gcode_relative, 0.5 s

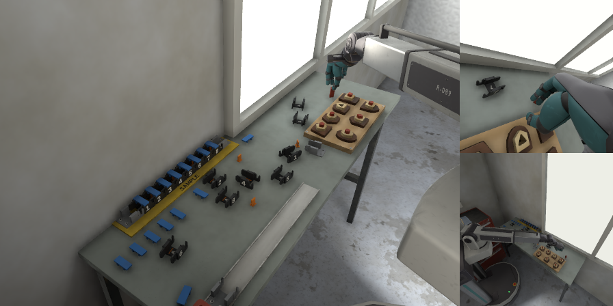R 746 -353 103, 1 0 -100, 89 -46 1, 24, tips 15 28 122, 24 67 123, 7 67 123, -8 31 78, -18 32 70. Base. Camera -45 686 761, 64 -46 -62, -59 -81 0

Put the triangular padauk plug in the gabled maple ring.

G91 G1 X44.2 Y-63.3 Z-20.4 A0.4 B0.5 C9.0 S24.6
